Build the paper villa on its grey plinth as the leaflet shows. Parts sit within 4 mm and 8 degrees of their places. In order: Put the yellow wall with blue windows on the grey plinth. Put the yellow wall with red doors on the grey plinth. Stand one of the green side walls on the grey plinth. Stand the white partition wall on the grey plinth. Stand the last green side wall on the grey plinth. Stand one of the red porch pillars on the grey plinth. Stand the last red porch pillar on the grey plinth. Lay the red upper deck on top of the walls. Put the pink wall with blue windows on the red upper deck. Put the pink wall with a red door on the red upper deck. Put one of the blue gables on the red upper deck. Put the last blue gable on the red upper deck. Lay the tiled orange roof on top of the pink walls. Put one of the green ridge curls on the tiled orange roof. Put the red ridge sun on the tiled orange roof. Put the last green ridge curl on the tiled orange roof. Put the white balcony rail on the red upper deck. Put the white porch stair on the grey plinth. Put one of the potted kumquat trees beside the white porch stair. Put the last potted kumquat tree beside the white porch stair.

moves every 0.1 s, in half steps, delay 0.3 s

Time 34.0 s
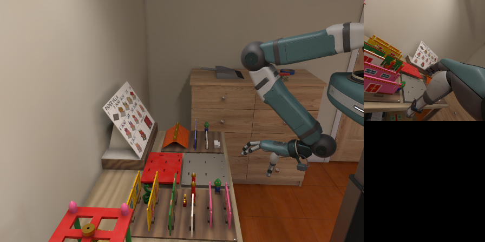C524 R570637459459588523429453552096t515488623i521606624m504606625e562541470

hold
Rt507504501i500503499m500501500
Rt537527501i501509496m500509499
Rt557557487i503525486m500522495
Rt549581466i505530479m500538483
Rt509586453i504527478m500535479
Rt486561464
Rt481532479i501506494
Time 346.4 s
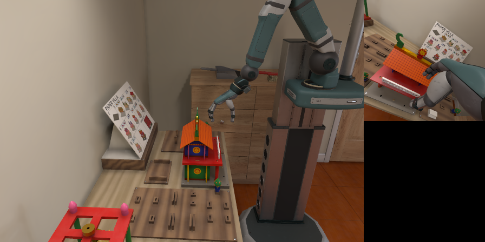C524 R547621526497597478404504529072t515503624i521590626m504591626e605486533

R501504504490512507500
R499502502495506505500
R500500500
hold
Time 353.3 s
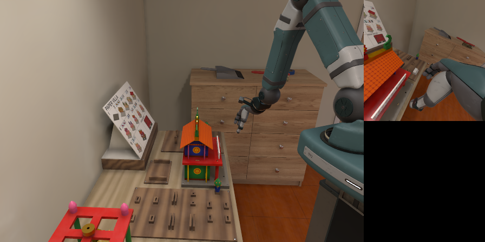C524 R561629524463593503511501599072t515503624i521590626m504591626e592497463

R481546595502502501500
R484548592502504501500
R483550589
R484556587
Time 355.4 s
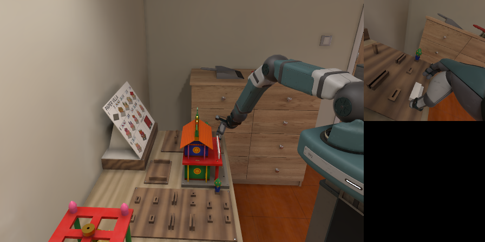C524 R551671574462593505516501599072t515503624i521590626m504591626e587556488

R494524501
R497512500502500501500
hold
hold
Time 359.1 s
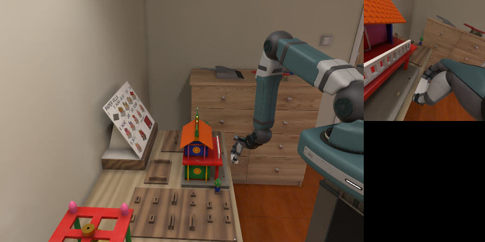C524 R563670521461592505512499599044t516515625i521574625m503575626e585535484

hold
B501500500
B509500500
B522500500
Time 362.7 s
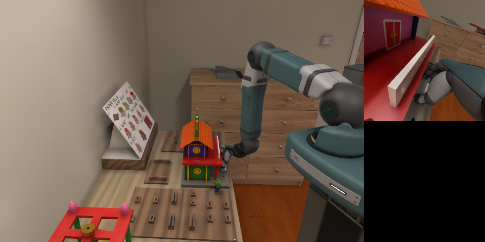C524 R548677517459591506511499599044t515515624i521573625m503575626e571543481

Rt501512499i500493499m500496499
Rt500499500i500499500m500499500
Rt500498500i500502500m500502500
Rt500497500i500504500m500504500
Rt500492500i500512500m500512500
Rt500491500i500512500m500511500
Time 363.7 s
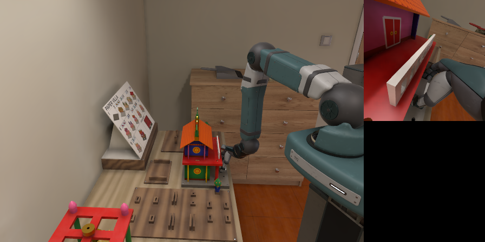C524 R548677517459591506511498599065t515507625i521586626m504587626e571543481

hold
R508488499t500504500i500491500m500495500
R517476498501502498500
R528470497500504497500t500504500i500496500m500495500
R537468496500504497500t500504500i500498500m500495500
R549466496501508498500t500504500
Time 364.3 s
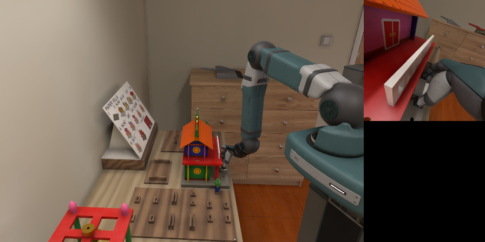C524 R550675516460591507512498599056t515510625i521580626m504583626e572541481

R558466495501512498500t500504500
R568466495500514500500i500497499m500498499
R571464495500516500500t500507499i500494499m500497499
R561468494500512497500t500501500i500501500m500500499
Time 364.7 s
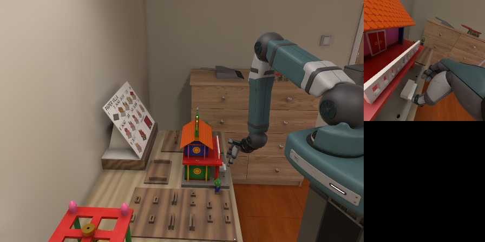C524 R560667515461592509518498598049t516514625i521578626m504578626e579533481

R544476489500508497500m500501500
R520480475501498496500i500503500
R498478458502486491500
R477476439504474485500
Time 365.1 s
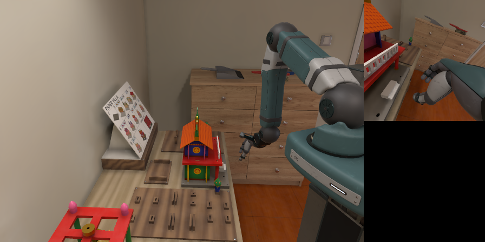C524 R573661514463592513527497596045t515517624i521577625m504577625e587526481

R461478423505464481500
R449478416506456479500
R439478416506452479500
R434480419507448478500
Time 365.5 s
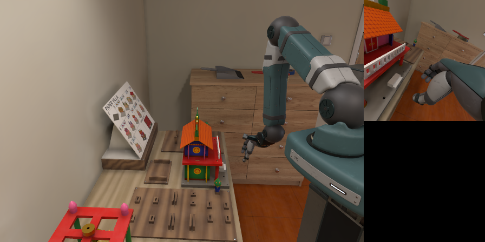C524 R569656501471595510509492599046t515516625i521577625m504577625e583521478

R430482421510444477500
R426484429512444479500
R423486434511444480500
R418486440512442482500
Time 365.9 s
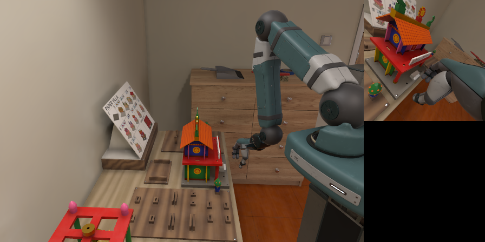C524 R557651484485599508469488594046t515516625i521577625m504577625e569517470

R415486443514442483500
R410488446514442483500
R405490450515444484500
R399490453517446485500
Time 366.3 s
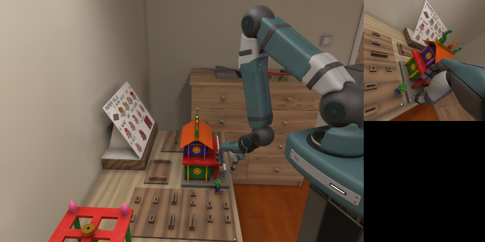C524 R541648471496599514431487571046t515516625i521577625m504577625e556513458

R398492455516446487500
R398494455517450488500
R398496458516454490500
R400498459515458491500
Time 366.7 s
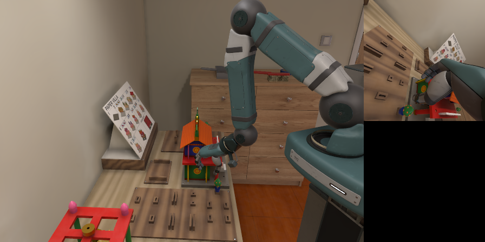C524 R518646461500596527405491531046t515516625i521577625m504577625e546509444

R404500460515462494500
R419502464514468496500
R437506470510476497500
R458516479506486499500
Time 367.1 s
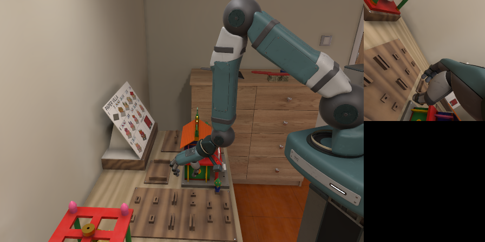C524 R500646454497593536400495503046t515516625i521577625m504577625e540509434

R477524490503492500500
R491526495
R498524496
R500514497
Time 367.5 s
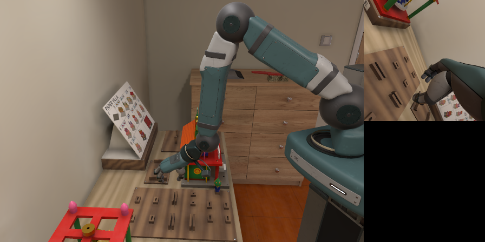C524 R490649451493591541401497490046t515516625i521577625m504577625e535513430

hold
R500500500
hold
B500500501
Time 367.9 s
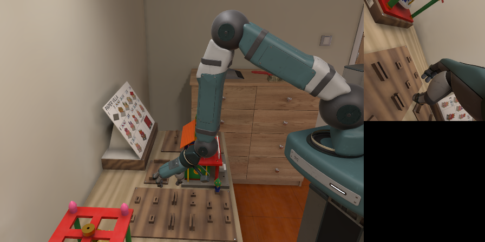C524 R490652450493591541401497489046t515516625i521577625m504577625e533516431

B499500505
B496500512
B493500521
B491500529
R501500498 B489500537
B486499545
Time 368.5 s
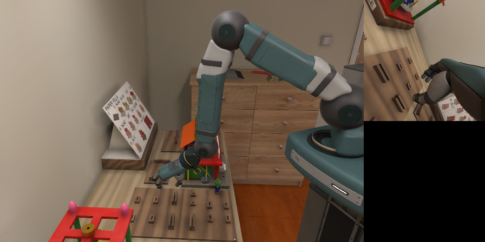C524 R490652446492591540401497486046t515516625i521577625m504577625e534516428

B484499553
R501498499 B482499558
B480499563
B478499569
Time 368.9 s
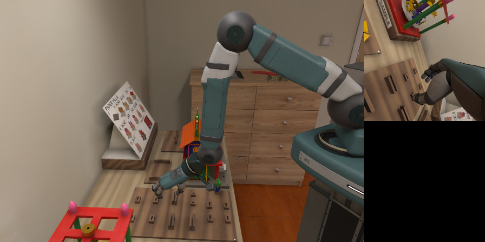C524 R491652431486591539404497473046t515516625i521577625m504577625e537516419

R500500500 B477498573
B476498577
B476498578
B475498580
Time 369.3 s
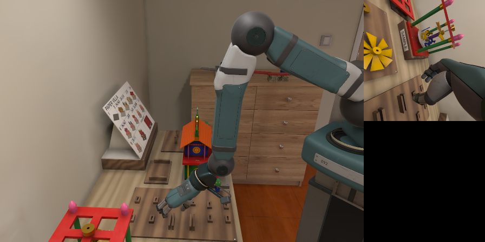C524 R499652406477591534413497451046t515516625i521577625m504577625e545516407

B475498581
B475498581
B475498580
B475498578
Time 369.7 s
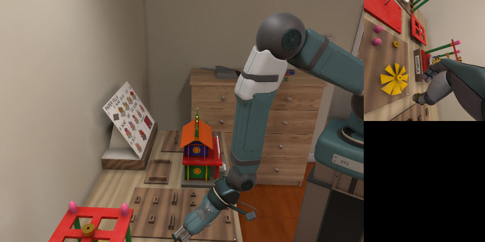C524 R511652385471591529425497433046t515516625i521577625m504577625e557516395

B476498575
B478498571
B480498567
B481498562
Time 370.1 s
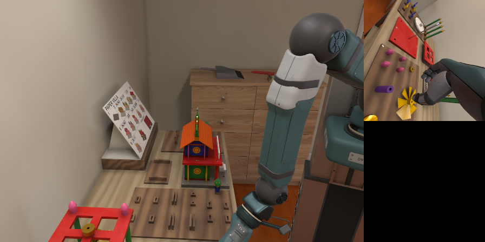C524 R529652365465591521444497418046t515516625i521577625m504577625e572516386

B482498555
B485499548
B487499541
B489499535
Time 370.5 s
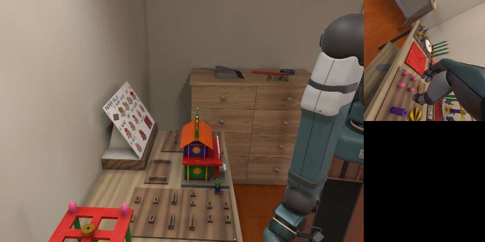C524 R547652353461591514461497408046t515516625i521577625m504577625e585516381

R500500500 B492499527
B495499518
R498500499 B497499510
B498499504
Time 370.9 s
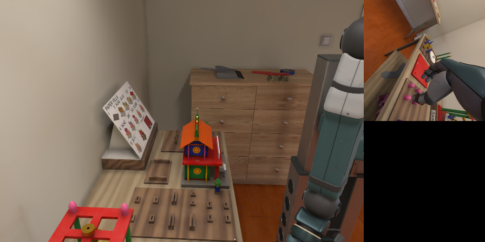C524 R557652348460591510470497405046t515516625i521577625m504577625e592516380

B494499501
B487499501
B479499499
B472499496
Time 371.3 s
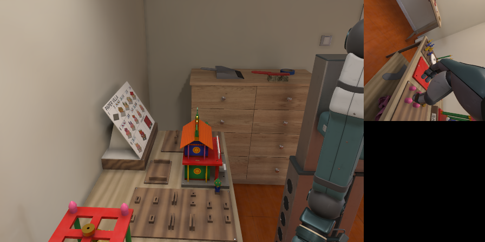C524 R559652348460591509472497404046t515516625i521577625m504577625e594516381

B465500494
B459500493
B453500494
B448500495
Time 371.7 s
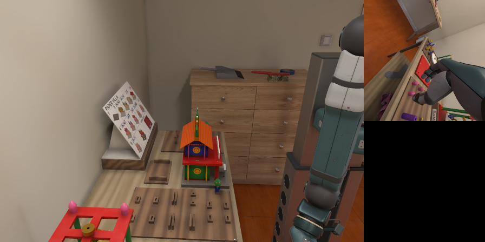C524 R560652359460591509473497404046t515516625i521577625m504577625e595516392

B443500495
B439501495
B435501495
B432501497
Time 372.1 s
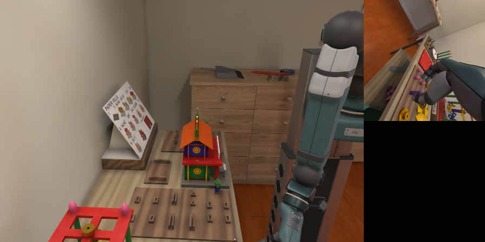C524 R561652381460591509473497404046t515516625i521577625m504577625e595516415

B430501498
B429501498
B428501499
B429501500
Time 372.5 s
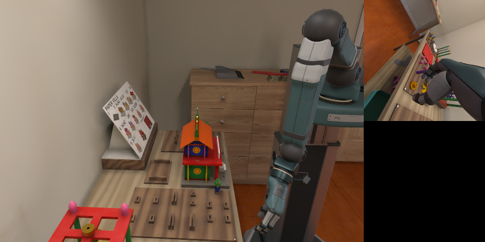C524 R562652411460591509472497404046t515516625i521577625m504577625e596516444

B429501500
B431501501
B432501502
B436501502
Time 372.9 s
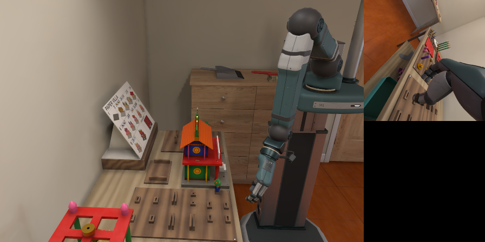C524 R563652443460591509472497404046t515516625i521577625m504577625e597516476

B439500502
B444500502
B449500501
B454500500
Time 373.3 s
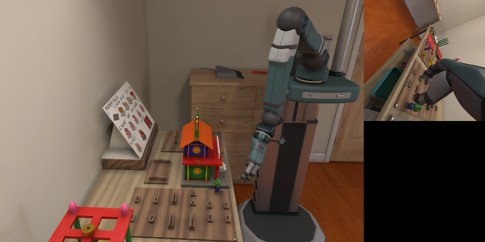C524 R564652471460591509472497404046t515516625i521577625m504577625e599516504

B460500500
B466500500
B473500500
B480500500
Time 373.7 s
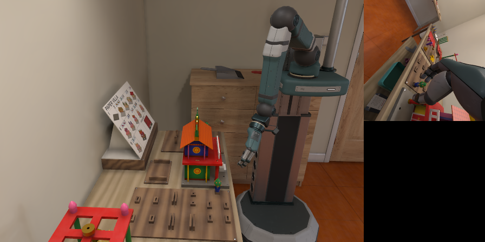C524 R565652494460591509472497404046t515516625i521577625m504577625e600516525

B487500500
B494500500
hold
hold
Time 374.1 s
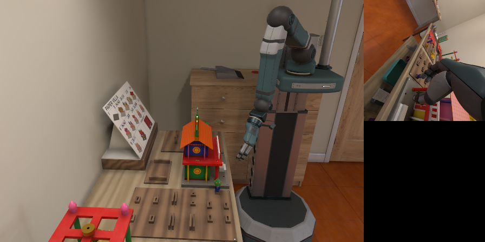C524 R565652501460591509472497404046t515516625i521577625m504577625e600516534

R497488495
R490476491
R476472476
R462474460
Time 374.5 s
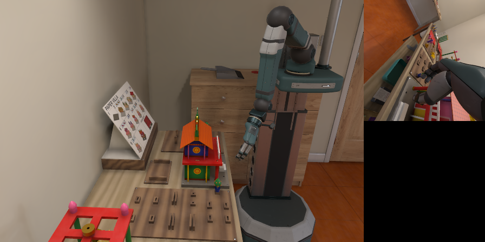C524 R565651501460591509472497404046t515516625i521577625m504577625e600515535

R448482443
R438490434
R433500429
R433510431
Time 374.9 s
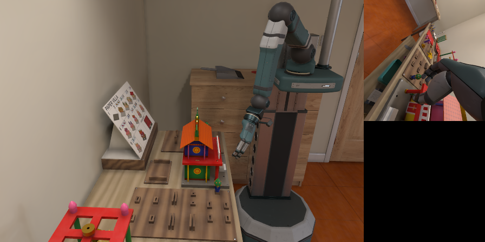C524 R557646493460591509472497404046t515516625i521577625m504577625e601513536

R442522440
R456532452
R475540470
R490544485
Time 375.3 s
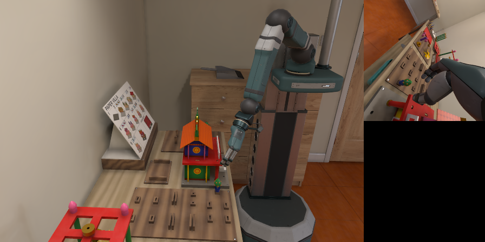C524 R543648478460591509472498404046t515516625i521577625m504577625e598522532

R497538495
R501526498
R500512500
R502504501
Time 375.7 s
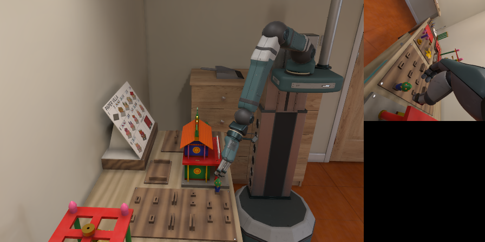C524 R539657474460591509472498404046t515516625i521577625m504577625e595531529

hold
hold
R500514500
R500528500
R500538500
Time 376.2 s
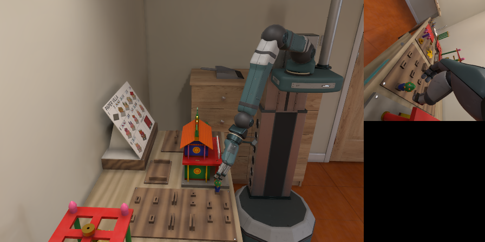C524 R539658474460591509472497404046t515516625i521577625m504577625e595533529

R500542500
R502536501
R500526500498502499500
R500516500
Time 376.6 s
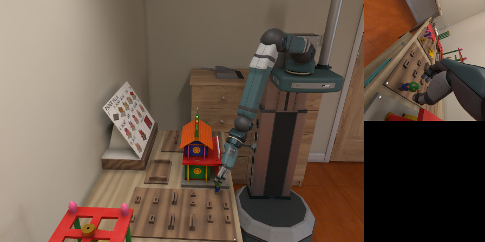C524 R539665474460591509472497404046t515516625i521577625m504577625e594539528

R500506500500500500500
hold
hold
Rt500513500i500489500m500488500
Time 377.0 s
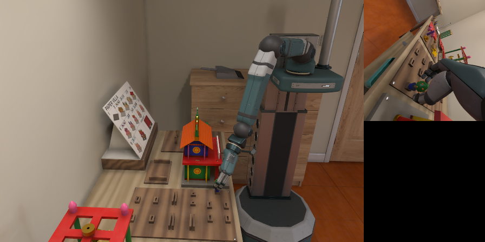C524 R539670474460591509471497404046t515516625i521577625m504577625e593543527

hold
Rt500513500i500488500m500488500
Rt500511500i500488500m500489500
Rt500502499i500499500m500500499
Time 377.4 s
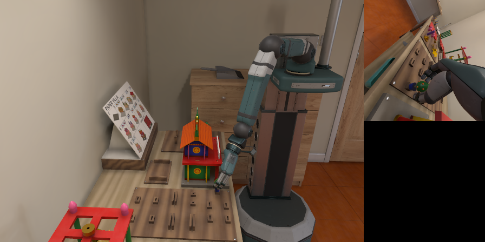C524 R539670474460591509472497404029t515525625i521569625m504568625e593543527

Rt500509496i500498498m501499498
Rt501516494i500495497m501498497
Ri499492497m500496498
Ri499490497m500494498
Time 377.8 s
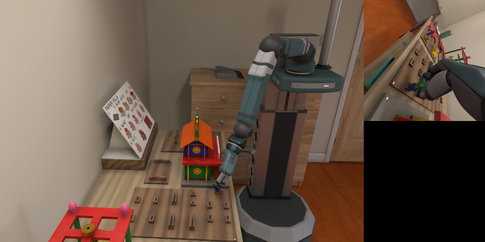C524 R539670474460591509472497404023t515528625i521566626m504566625e593543527

Rm500493498
hold
hold
R500488500
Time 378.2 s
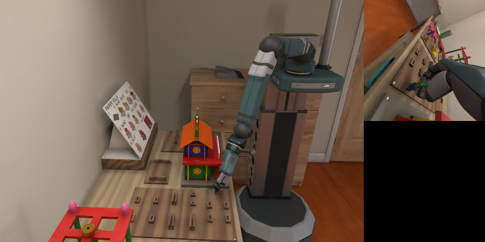C524 R539670474460591509472497404022t516529624i521566625m504566625e593543527

R500476500
R502460501
R507448504
R519442514
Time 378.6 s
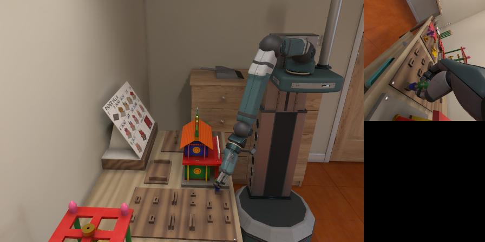C524 R539667474460591509472497404021t516529624i521566625m504566625e594541527

R534442526500498500500
R550454542
R565474556502498501500
R569498565
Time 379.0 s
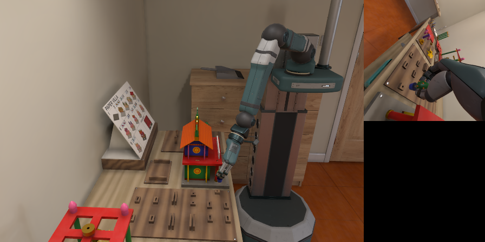C524 R544655477460591508472496404021t516529624i521566625m504566625e597528530

R563518570
R544534563500502500500
R520542554500504500500
R491542539502508499500
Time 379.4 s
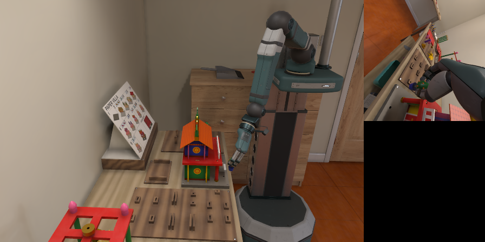C524 R558654490459591508473497404021t516529624i521566625m504566625e599520532

R469538527502508499500
R466528515500508500500
R473516507
R484506504500502500500
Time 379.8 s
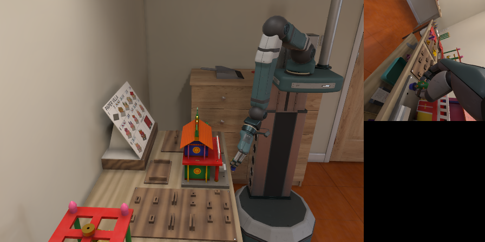C524 R558662499460591511469497405021t516529624i521566625m504566625e595527532

hold
R499500502500500500500
R500500500
R498500499
